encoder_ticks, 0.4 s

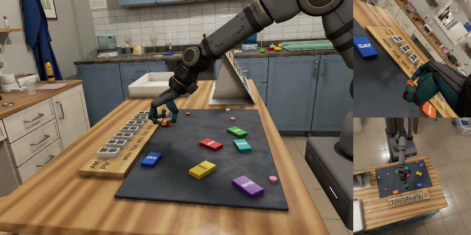R joints 1 29 -13 95 35 25 -41, 588 -68 50, -1 0 -100, 100 4 -1, 6, tips 15 25 90, 15 50 91, 5 37 58. Torso joints 503. Base. Camera 417 627 332, 17 -92 -34, -99 -16 -6
2057,2376,1896,3123,2450,2336,1583,6,15,25,90,15,50,91,5,37,58,503,0,0,2048

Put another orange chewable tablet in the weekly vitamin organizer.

1951,2709,1730,2615,2362,2498,1991,3,15,27,89,15,47,90,5,37,58,503,0,0,2048
